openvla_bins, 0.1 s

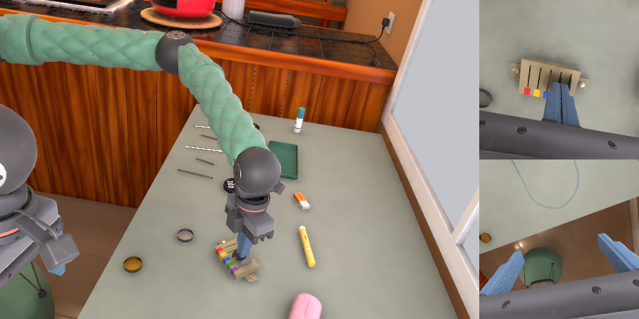R -254 167 449, -12 84 53, -25 49 -84, 110. L 8 196 832, -12 84 53, 54 50 -68, 0. Camera 1431, 12 -84 -53

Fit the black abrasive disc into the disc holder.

128 128 128 128 128 128 255 128 128 128 128 128 128 1
